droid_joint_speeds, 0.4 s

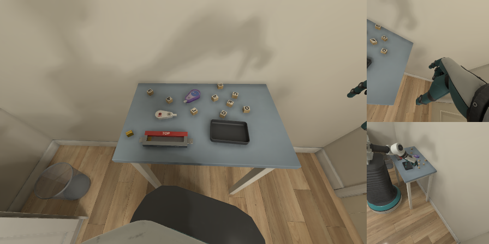R joints 0 128 129 83 -35 58, 475 -329 1068, 0 2 -100, 100 0 0, 66, tips 15 -9 124, 16 101 125, 6 44 75, -10 40 67, -22 39 61. Torso joints 274. Base. Head 18 50. Camera 109 20 1361, 54 20 -82, 31 -95 -3

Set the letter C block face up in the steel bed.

[0.24, -0.78, -0.19, 0.49, -0.06, -0.68, 0.65, 0.000, 0.037, 0.001, 0.000, -0.039, 0.001, 0.000, 0.000, 0.000, 0.000, 0.000, 0.000, 0.000, 0.000, 0.000, 0.000, 0.000, 0.000, 0.000, 0.00, 0.00]
